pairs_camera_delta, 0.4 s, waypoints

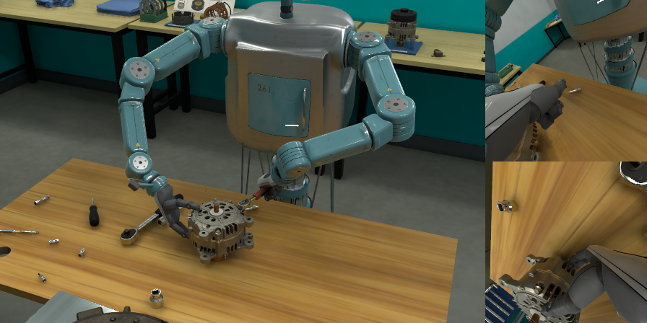R -119 158 1502, 87 23 -43, 0 88 47, 80, tips 21 -1 125, 22 94 125, 3 94 125. L 91 122 1555, 17 83 53, 72 26 -64, 0, tips 54 -100 78, 24 -43 56, 5 -40 53. Base. Camera 958, -1 -87 -48

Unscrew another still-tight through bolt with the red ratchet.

R: position x=+5 y=+1 z=-1 rotation rx=+0.8 ry=+0.2 rz=-0.6 grip=-15 thumb thumb_x=+5 thumb_y=+56 thumb_z=-11 index index_x=-2 index_y=-36 index_z=-4 middle middle_x=+1 middle_y=-20 middle_z=-2 | L: position x=-78 y=-14 z=+31 rotation rx=-0.9 ry=-34.6 rz=-19.6 thumb thumb_x=+0 thumb_y=+0 thumb_z=+0 index index_x=+0 index_y=-5 index_z=-1 middle middle_x=-1 middle_y=-5 middle_z=-1 | base forward=+0 left=+0 turn_left=+0.0
